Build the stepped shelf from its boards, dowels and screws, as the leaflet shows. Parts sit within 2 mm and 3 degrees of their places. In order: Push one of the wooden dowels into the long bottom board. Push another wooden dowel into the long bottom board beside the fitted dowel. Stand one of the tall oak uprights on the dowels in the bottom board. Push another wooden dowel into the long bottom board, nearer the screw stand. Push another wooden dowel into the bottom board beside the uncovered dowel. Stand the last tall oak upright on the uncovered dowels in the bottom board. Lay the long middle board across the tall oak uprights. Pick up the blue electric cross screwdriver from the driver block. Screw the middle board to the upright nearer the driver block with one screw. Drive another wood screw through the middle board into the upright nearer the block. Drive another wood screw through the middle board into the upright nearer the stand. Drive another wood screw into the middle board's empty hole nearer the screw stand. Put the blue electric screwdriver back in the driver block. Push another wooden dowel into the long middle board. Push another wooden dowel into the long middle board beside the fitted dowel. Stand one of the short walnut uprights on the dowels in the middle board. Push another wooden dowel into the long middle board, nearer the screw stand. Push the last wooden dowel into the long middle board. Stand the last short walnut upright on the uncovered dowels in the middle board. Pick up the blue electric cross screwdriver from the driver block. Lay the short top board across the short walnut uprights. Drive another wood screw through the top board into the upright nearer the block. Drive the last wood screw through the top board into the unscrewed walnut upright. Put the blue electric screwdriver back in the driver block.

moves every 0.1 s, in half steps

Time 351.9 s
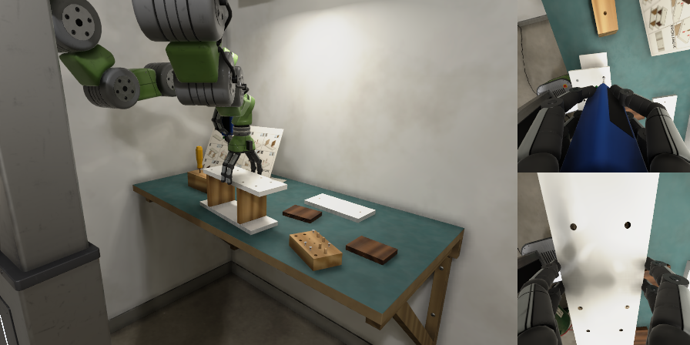C517 R487587532500600500578500563113t519433648i518563648m482563648r482434647e480508458 L472552565501600499585499552017t521515644i518482645m482483645r482517645e432505502

L499536496
L499536496
L499538496
hold
L498538498
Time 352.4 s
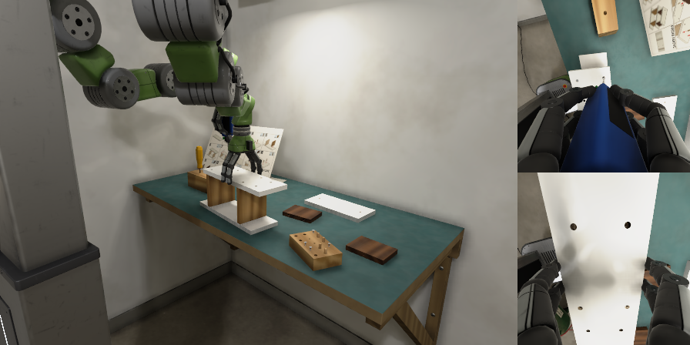C517 R487587532500600500578500563113t519433648i518563648m482563648r482434647e480508458 L472552565502600499585499552017t521515644i518482645m482483645r482517645e432505502

L498540498
hold
L499540496
hold
L499540496
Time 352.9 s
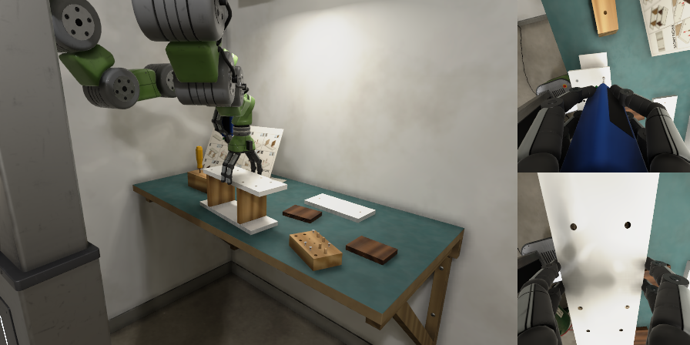C517 R487587532500600500578500563113t519433648i518563648m482563648r482434647e480508458 L472553565502600499585499552018t521515644i518482645m482483645r482517645e432505502

L498542498
hold
hold
L499542496
hold
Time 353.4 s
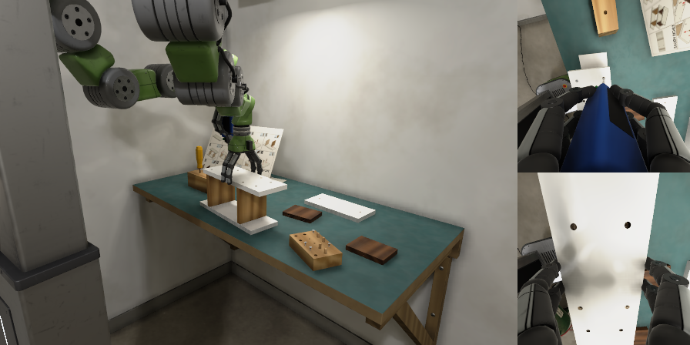C517 R487587532500600500578500563113t519433648i518563648m482563648r482434647e480508458 L472553565502600499585499553018t521515644i518482645m482483645r482517645e432506502

hold
L498542498
hold
hold
hold
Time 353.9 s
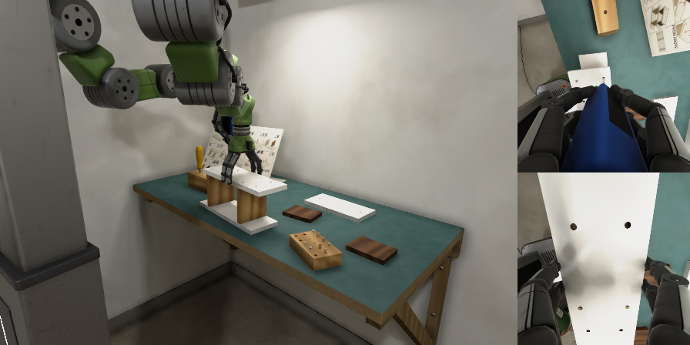C517 R487587532500600500578500563113t519433648i518563648m482563648r482434647e480508458 L472554565502600499585499553018t521515644i518482645m482483645r482517645e432506502

hold
L499542496
Rt499538502r500574489
hold
L498542498
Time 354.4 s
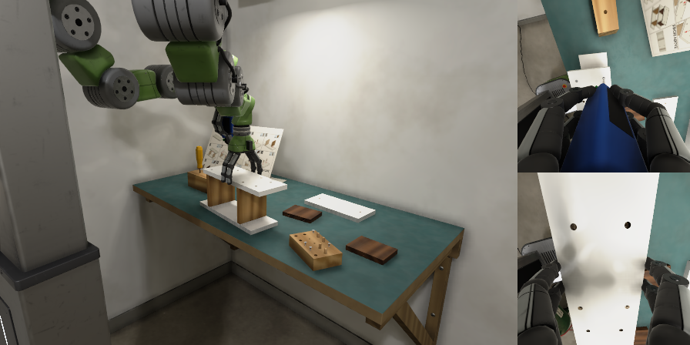C517 R487587532500600500578500563113t518433648i518563648m482563648r482434647e480508458 L472554565502600499585499553018t521515644i518482645m482483645r482517645e432506502

hold
hold
L498542498
hold
L499542496
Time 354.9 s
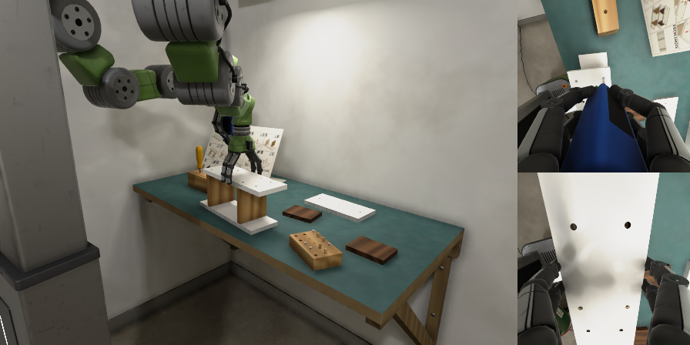C517 R487587532500600500578500563113t518433648i518563648m482563648r482434647e480508458 L472554565502600499585499553018t521515644i518482645m482483645r482517645e432506502

hold
hold
L498542498
hold
hold
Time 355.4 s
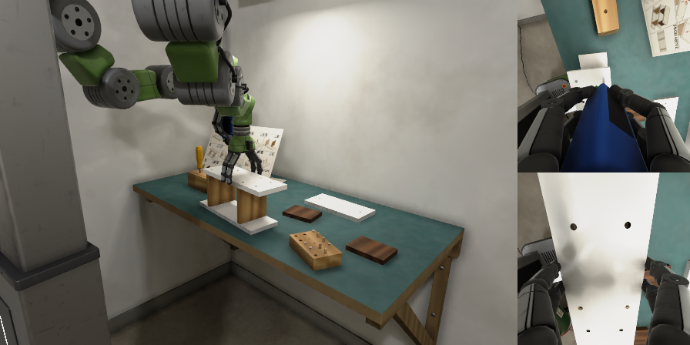C517 R487587532500600500578500563113t518433648i518563648m482563648r482434647e480508458 L472555565501600499585499553018t521515644i518481645m482483645r482517645e432506502

L499542496
L499542496
hold
L498542498
L498542498
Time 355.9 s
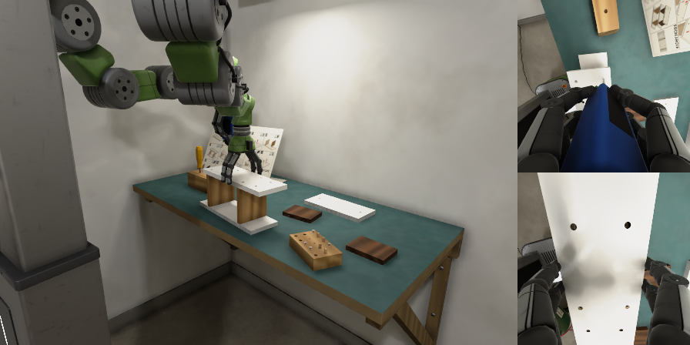C517 R487587532500600500578500563113t518433648i518563648m482563648r482434647e480508458 L472555565501600499585499553018t521515644i518481645m482483645r482517645e432507502

hold
L499542496
L499542496
hold
L498542498
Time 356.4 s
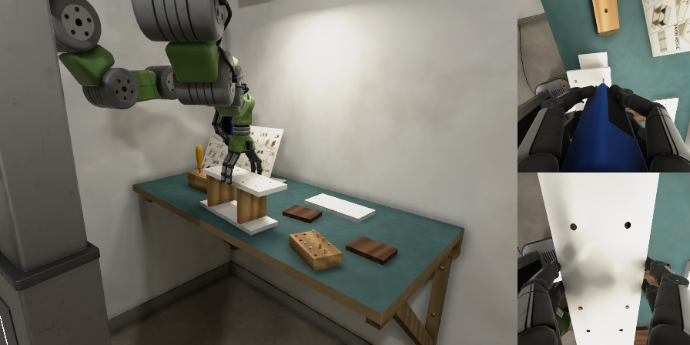C517 R487587532500600500578500563113t518433648i518563648m482563648r482434647e480508458 L472555565502600499584499554017t521515644i518481645m482484645r482517645e432507502

hold
L498544498
hold
L499542496
hold
Rt500537502i500435490r500575488
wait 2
R503514496 L498534498
R503510496 L498526498
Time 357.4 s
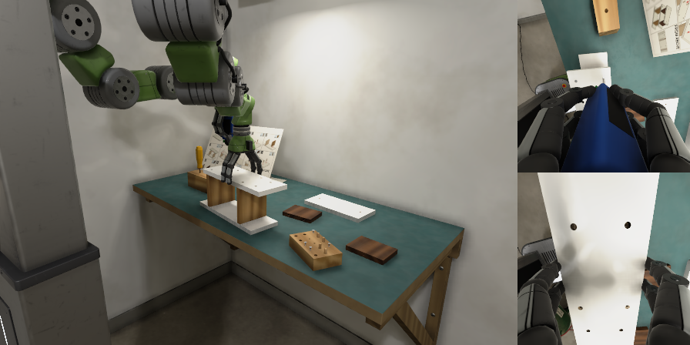C517 R487587532500600500578500563113t518433648i518563648m482563648r482434647e480508458 L472555565501600499584499554017t521515644i518481645m482484645r482517645e432507502

R503506496 L499516496
R501502496t500528504i500449498m500448497r500558498 L499508496
R501500494t500510502i500483502m500482502r500520503 L499500494
R501498494t500499500i500501500m500501500r500499500 L499494494
Rt500499500e501506496 L499492492
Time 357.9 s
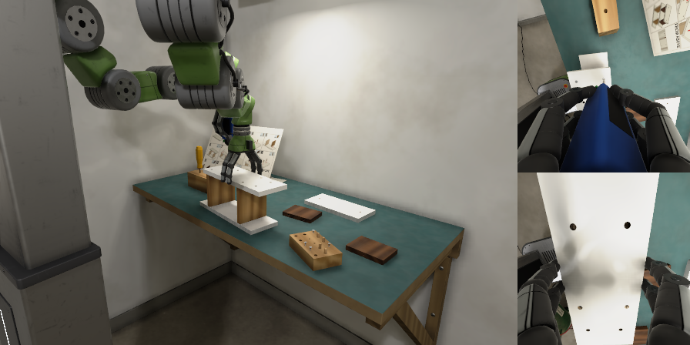C517 R487587532500600499578500563117t518431647i518564647m482564647r482432646e480509457 L472555565501600498585500552017t521515644i518482645m482483645r482517645e431506501

Rt500499500i500502500m500502500r500499500
Rt500499501i500502501m500502501r500499501
Rt500496500i500507500m500507500r500496501
Rt500491496i500512497m500512497r500490497
R499498496t500493496r500492497
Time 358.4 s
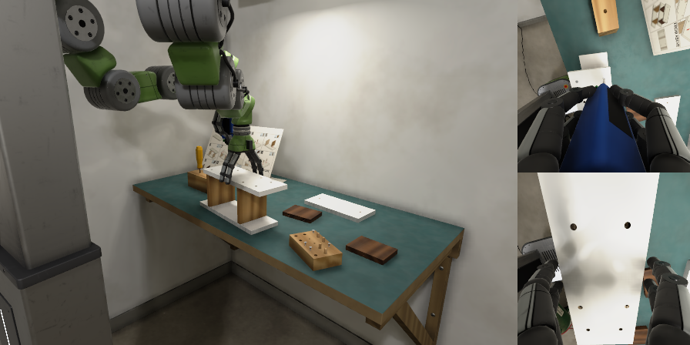C517 R487587532500600499578500563126t518424646i518574646m482574646r482424646e480509456 L472555565501600499586500551017t521515644i518482645m482483645r482517645e431506501

R499492496i500507497m500507497 L501492496
R501486494 L503486494
R504476491502500500500i500502499 L512480490
R506468487504500503500 L525476484
R519464473505500505500e514516470 L552478471
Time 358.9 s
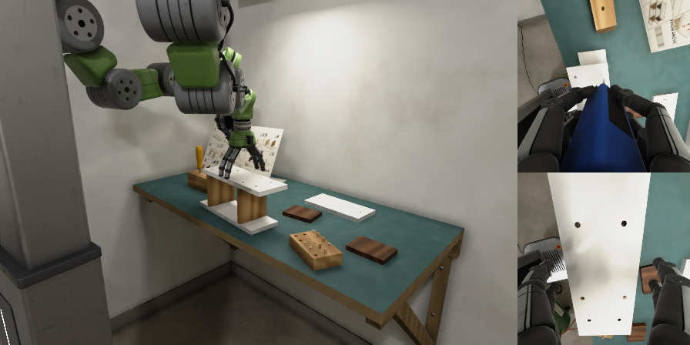C517 R488582531499600501578500563126t518421644i518578644m482578644r482421644e480509454 L476551563501600498586500551017t521515644i518482645m482483645r482517645e433504501

R537468456507500507500e521534451 L577484459
R557474435512500510500 L595490446
R572480420516500513500 L605494438
R580486409516500513500 L606498432
R582488407516500515500 L602496429
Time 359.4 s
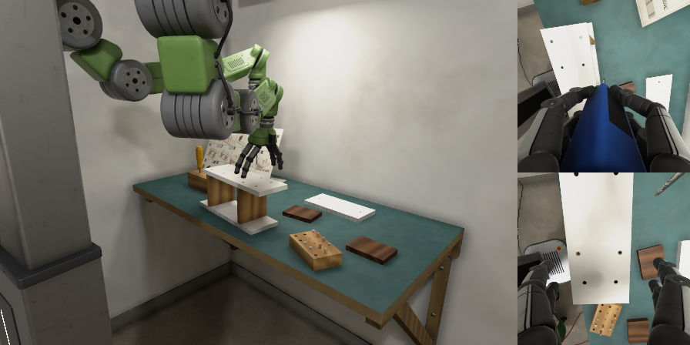C517 R504576513489598514578500563126t518421644i518579644m482578644r482421644e487520433 L502550549500600498586501551017t521515644i518482645m482483645r482517645e446501497

R582492407517500515500 L597498424
R582496409517500515500 L592498421
R584500408517500515500 L585502414
R584500408517500515500 L577508411
R582500409518500513500 L562518404
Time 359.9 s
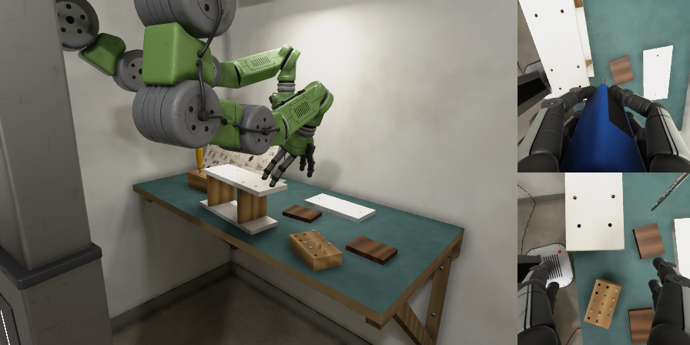C517 R526575490475592530578500563126t518421644i518579644m482578644r482421644e494527412 L526552527500600498586501551017t521515644i518482645m482483645r482517645e460498488

R580502409518500513500 L547526397
R580502409517500515500e533508463 L532536390
R580500409517500515500e540504471 L525540389
R581500411518500513500e547498474 L517542387
R579502411518500513500e555490478 L513542386
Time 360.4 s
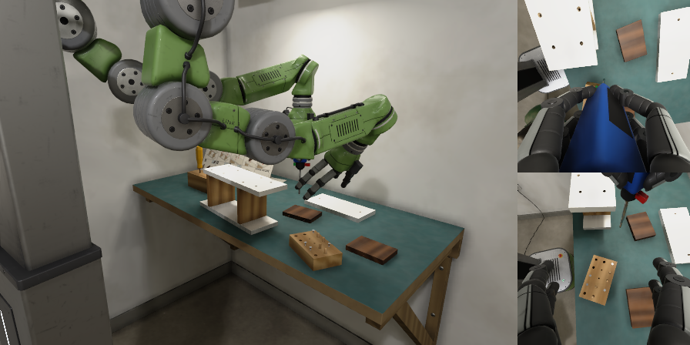C517 R548575467463581545577500563126t518421644i518579644m482578644r482421644e502528401 L535563498501600498586500551017t521515644i518482645m482483645r482517645e463509473

R579502411516500515500e563486477 L509542386500500500500
R579500413516500513500e571484477 L505540387e500524469
R579500413518500513500e580478474 L500542388e488534445
R577500413518500513500e587474471 L497540396e495522471
R570500419516502513500 L491540415
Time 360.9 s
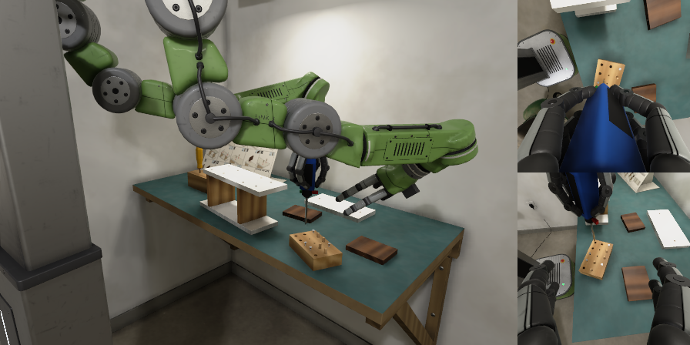C517 R570575444453566558577500563126t518421644i518579644m482578644r482421644e521523394 L536574469500600499586501551017t521515644i518482645m482483645r482517645e460519458

R561498432512502510500 L495530440
R542500451509500508500 L492526466
R526496470506500503500 L494512487
R508496487e518502493 L496504499
R499496496
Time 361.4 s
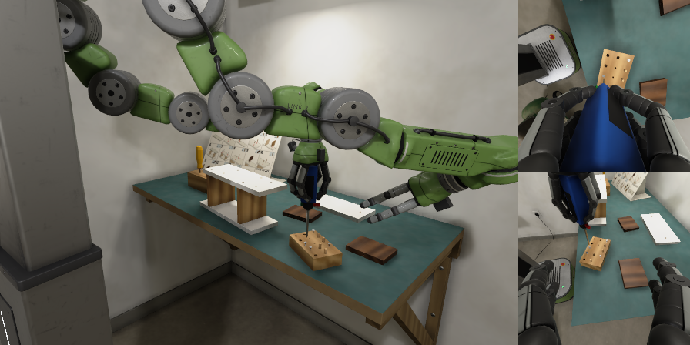C517 R579575435449560562578500563126t518421644i518579644m482578644r482421644e535518389 L536580463500600499586500551017t521515644i518482645m482483645r482517645e458523454

hold
R496496499 L496494499
hold
hold
R496498501
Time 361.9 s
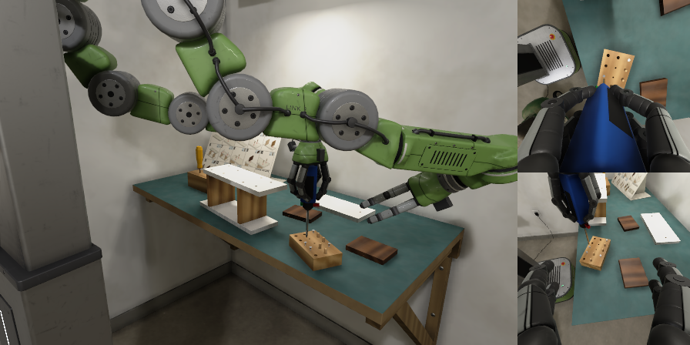C517 R579575435450560562578500563126t518421644i518579644m482578644r482421644e535518389 L536580463500600498586500551017t521515644i518482645m482483645r482517645e459523454

R493498503 L493496503
R493498503 L493496503
hold
hold
hold
L498500500
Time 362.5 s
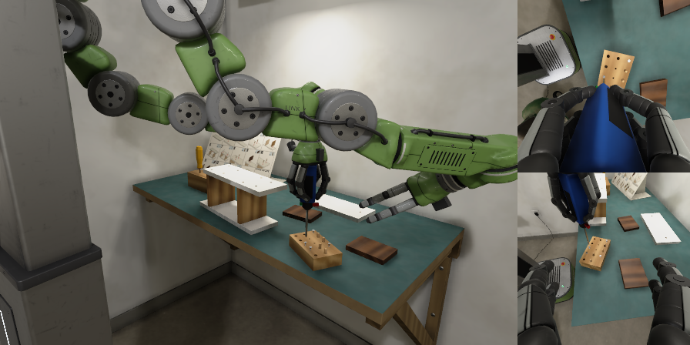C517 R578575435450560562578500563126t518421644i518579644m482578644r482421644e535518390 L535580463500600498586500551017t521515644i518482645m482483645r482517645e458523454

L496504499
L496508499
L496512499
L496514499
L496512501498500500500
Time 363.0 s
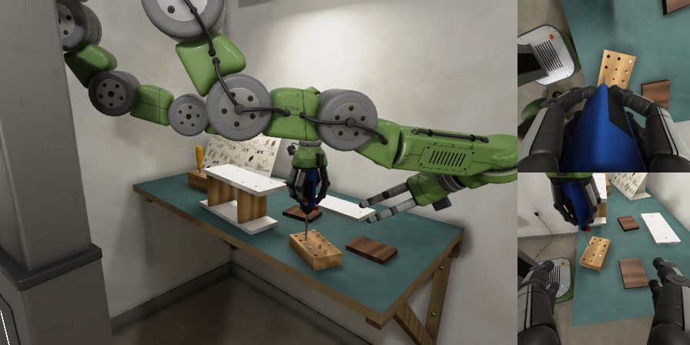C517 R578575435450560562578500563126t518421644i518579644m482578644r482421644e535518390 L535583463500600498586501551017t521515644i518482645m482483645r482517645e458524454

L496508501
L494506501
L494506499
hold
hold
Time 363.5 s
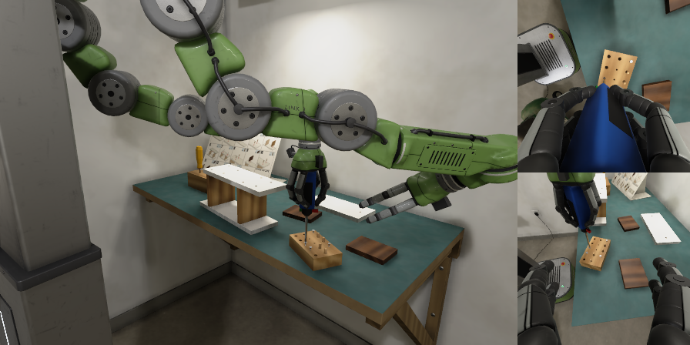C517 R578575435450560562578500563126t518421644i518579644m482578644r482421644e535518390 L535584464500600498586501551017t521515644i518482645m482483645r482517645e458525454

L496500499
L496500499
L496498499
hold
hold
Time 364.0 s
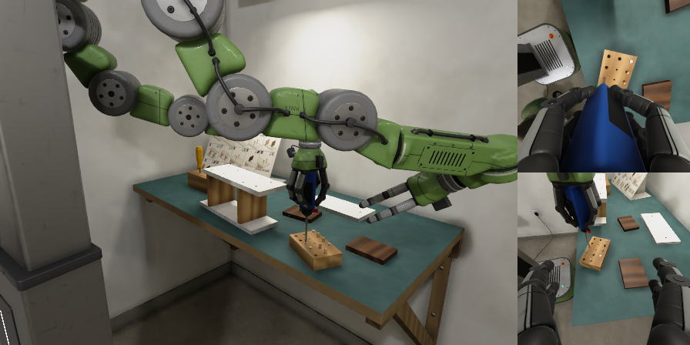C517 R578575435450560562578500563126t518421644i518579644m482578644r482421644e535518390 L535584464500600498586501551017t521515644i518482645m482483645r482517645e458525454

hold
hold
L498492500
L498484500
L498468500
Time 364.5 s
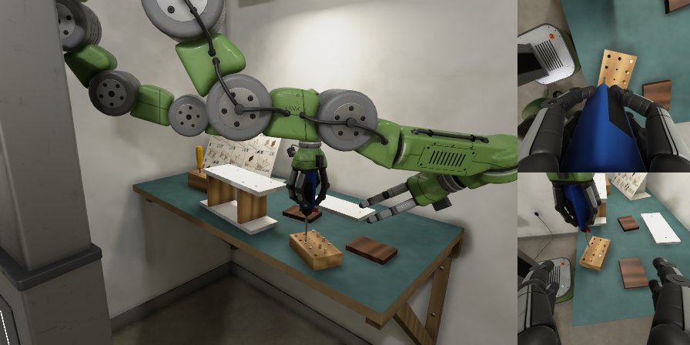C517 R578575435450560562578500563126t518421644i518579644m482578644r482421644e535518390 L535583464500600498586501551017t521515644i518482645m482483645r482517645e458524454

L496456499
L496446499
L492442501t498468481i499547467m499547465r499453467
L481438505503500496500
Re504498501 L466438510507500493500e472508497
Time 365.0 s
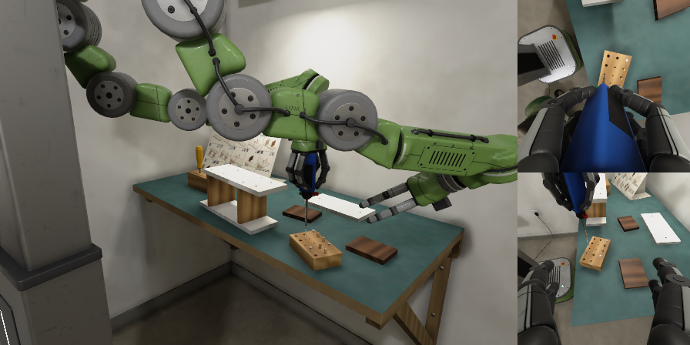C517 R578575435450560562578500563126t518421644i518579644m482578644r482421644e535518390 L534570464502600498586499551017t521515644i518482645m482483645r482517645e457521454

L441436520513500486500
L420434526516500481500
L403432531518500479500
L396432534518500477500
L395438540521500475500
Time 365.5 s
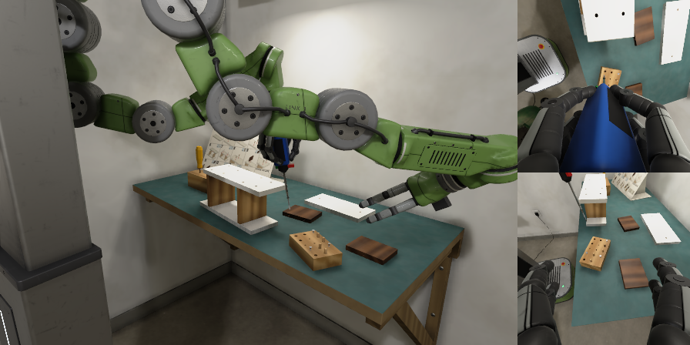C517 R578575435450560562578500563126t518421644i518579644m482578644r482421644e535518390 L515553471520597512584476550017t521515644i518482645m482483645r482517645e435529452

L400446547521500475500
L408460560520500477500i499547468m499547465r499453467
L417474576520500477500
L424490590517500483500i499547468m499547465r499453467
L429500601513498486500i499547467m499547465r499453467
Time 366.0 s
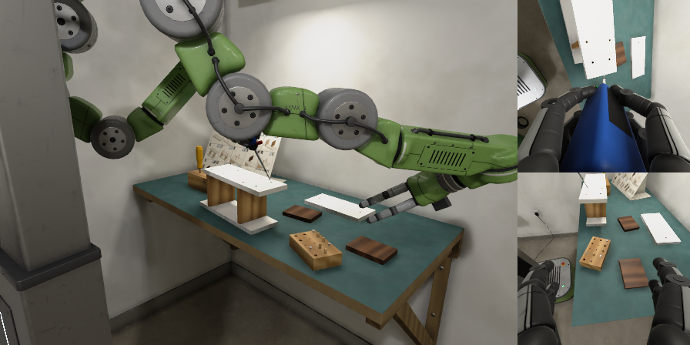C517 R578575435450560562578500563126t518421644i518579644m482578644r482421644e535518390 L493544489541587528576451543017t521515644i518482645m482483645r482517645e411538451

L435504598507498493500i499547467m499547465r499453467
L443502587i499547468m499547465r499453467
L458500561502500500500i499547468m499547465r499453467
L472500540i499547467m499547465r499453467
L485498517i499547467m499547465r499453467
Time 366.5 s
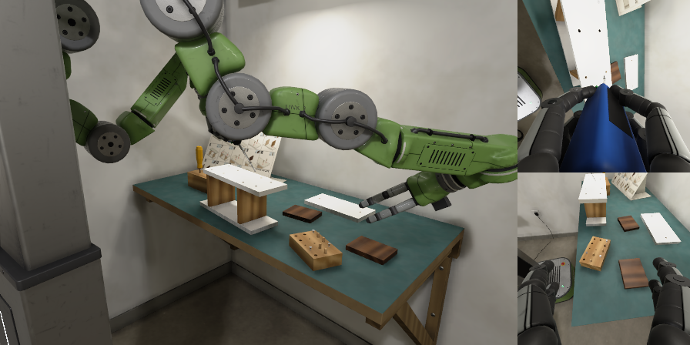C517 R578575435450560562578500563126t518421644i518579644m482578644r482421644e535518389 L480545509544585531574447542017t521515644i518482645m482483645r482517645e406541453

Li499547468m499547465r499453467
Li499547468m499547465r499453467
Li499547468m499547465r499453467
Re500500500 L496496499i499547468m499547465r499453467e500496500
R496488499e500490500 L496488499i499547468m499547465r499453467e500488500
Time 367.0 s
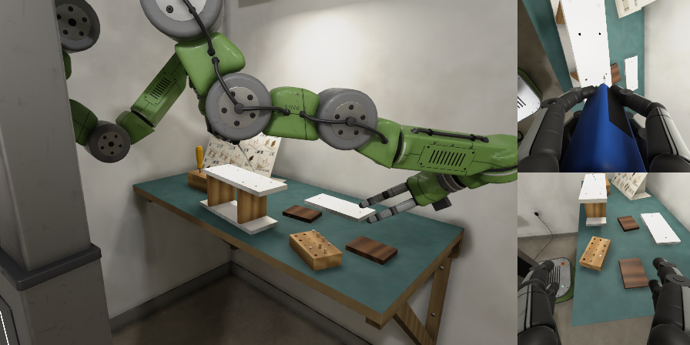C517 R578575435450560562578500563126t518421644i518579644m482578644r482421644e535518389 L480545509543585531574447542017t521515644i518482645m482483645r482517645e406541453

R496470499e502478500 L496472499i499547468m499547465r499453467e504476503
R496456499e502466500 L496456499i499547468m499547465r499453467e507466505
R496456499e502462500 L496454499i499547468m499547465r499453467e506462503
R496460499e502462500 L496458499i499547468m499547465r499453467e502462502
R496470499e504468501 L496470499i499547468m499547465r499453467e498466498
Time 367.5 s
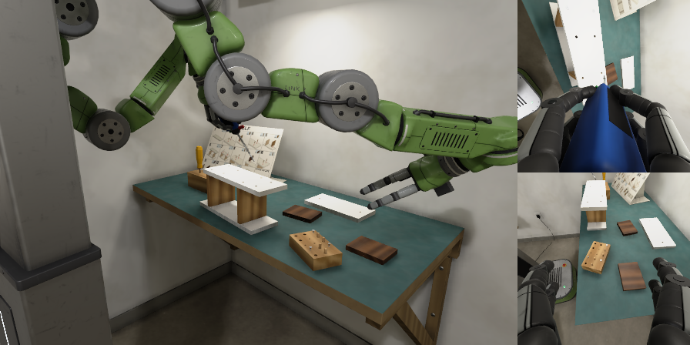C517 R578566435450560562578500563126t518421644i518579644m482578644r482421644e535510389 L480536509543585531574447542017t521515644i518482645m482483645r482517645e406533453

Re504480501 Li499547468m499547465r499453467e497478495
Li499547468m499547465r499453467
Li499547468m499547465r499453467
R498496500 Li499547468m499547465r499453467
Li499547468m499547465r499453467
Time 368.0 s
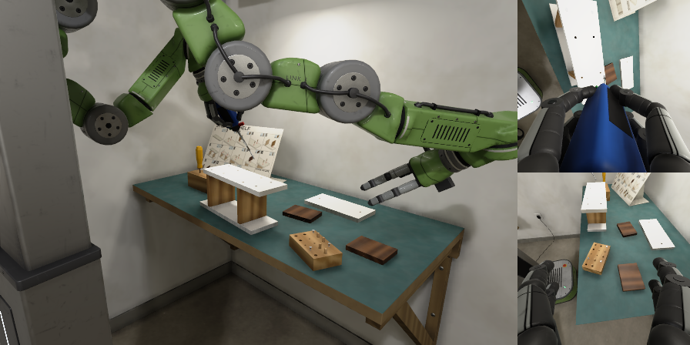C517 R578565435450560562578500563126t518421644i518579644m482578644r482421644e535507389 L480534509543585531574447542017t521515644i518482645m482483645r482517645e406530453

R493498503 L498498500498500502500i499547468m499547465r499453467
R484502511 L502502500495500507500i499547468m499547465r499453467
R469506525 L509506506487500518500i498547468m499547465r499453467
R449512545 L520512512476500530500i498547468m499547465r498453467
R433520563e441542522 L529516518468500539500i498547468m499547465r498453467e543462532
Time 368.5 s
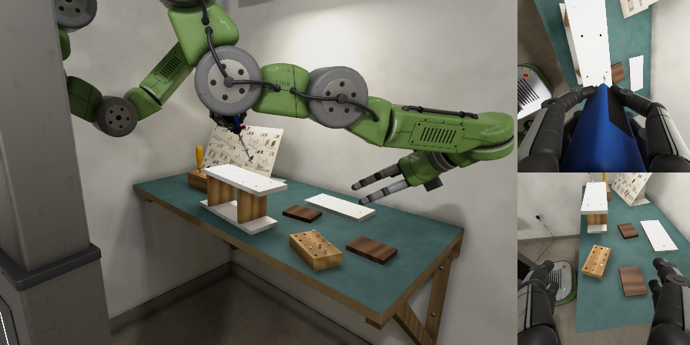C517 R573566440450560562578500563126t518421644i518579644m482578644r482421644e529511392 L482537510532592522580461546017t521515644i518482645m482483645r482517645e413524458

R421524575 L533518518468500543500i498547468m499547465r498453467
R416524578 L532518516468500543500i498547468m499547465r498453467
R412526581 L521510510476500532500i498547468m499547465r498453467
R410526581 L508508503484500519500i498547468m498547465r498453467
R406526580 L500502500492500509500i498547468m498547465r498453467e518472513
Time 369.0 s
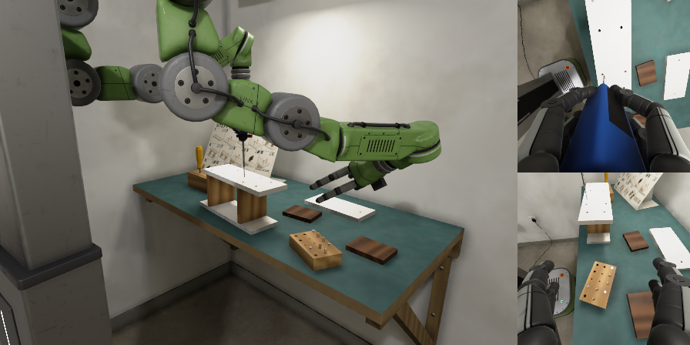C517 R551574462450561562578500563126t518421644i518579644m482578644r482421644e511521397 L489541514501600499586500551017t521515644i518482645m482483645r482517645e429506470

R406526580e444532516 Li498547468m498547465r498453467
R407526583e450530515 Li498547468m498547465r498453467
R411528583e458528517 Li498547468m498547465r498453467
R418526580 Li498547468m498547465r498453467
R423528573 Li498547468m498547465r498453467
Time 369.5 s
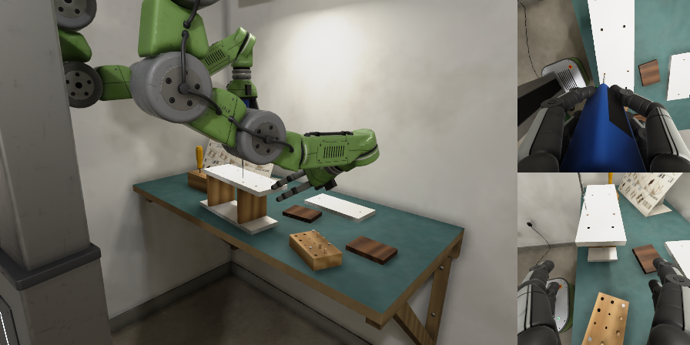C517 R528581483450561562578500563126t518421644i518579644m482578644r482421644e497528401 L488542513500600498586501551017t521515644i518482645m482483645r482517645e430504471

R438524560 Li498547468m498547465r498453467
R453522544 Li498547468m498547465r498453467
R473514526 Li498547468m498547465r498453467
R486510512 Li498547468m498547465r498453467
Li498547468m498547465r498453467
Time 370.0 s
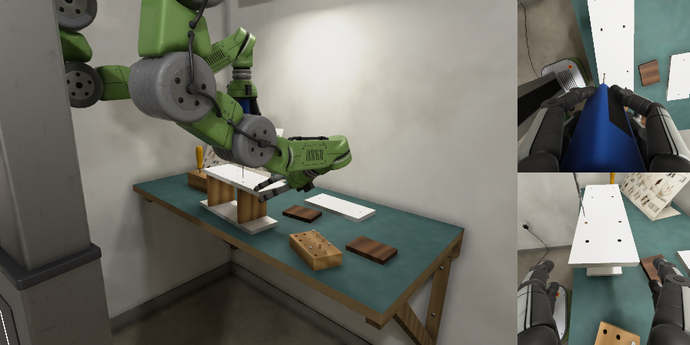C517 R517586494450560562578500563126t518421644i518579644m482578644r482421644e494530403 L489542514500600498586501551017t521515644i518482645m482483645r482517645e430504471

Li498547468m498547465r498453467
Li498547468m498547465r498453467
Li498547468m498547465r498453467
R498498500 Li498547468m498547465r498453467
Li498547468m498547465r498453467
R496500499 Li498547468m498547465r498453467
R495504503 Li498547468m498547465r498453467
R491508506 Li498547468m498547465r498453467
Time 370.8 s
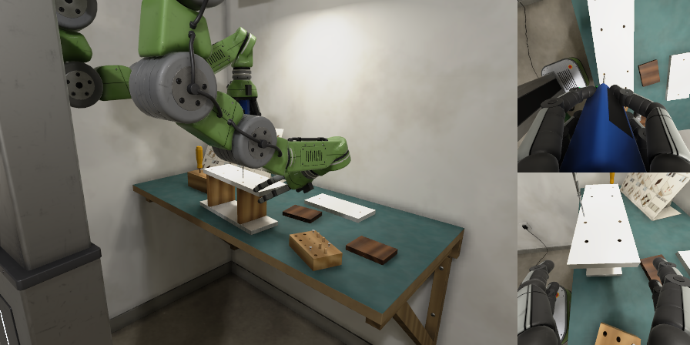C517 R517587494450560562578500563126t518421644i518579644m482578644r482421644e494531404 L489542514500600498586501551017t521515644i518482645m482483645r482517645e430504471

R488512512 Li498547468m498547465r498453467
R485514514500498500500 Li498547468m498547465r498453467
R485516516 Li498547468m498547465r498453467
R487512514 Li498547468m498547465r498453467
R490508508 Li498547468m498547465r498453467
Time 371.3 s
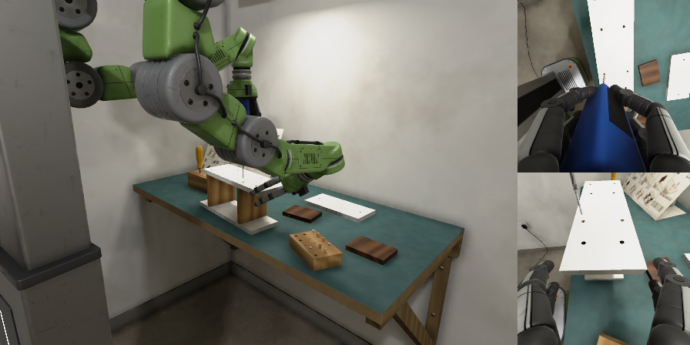C517 R514591498449560561577500564126t518421644i518579644m482578644r482421644e495531406 L489542514500600498586501551017t521515644i518482645m482483645r482517645e430504471

R493504503 Li498547468m498547465r498453467
Li498547468m498547465r498453467
Li498547468m498547465r498453467
Rt500505503i500496502m500497502r500503502 Li498547468m498547465r498453467
Rt500511503i500491503m500491503r500509503 Li498547468m498547465r498453467
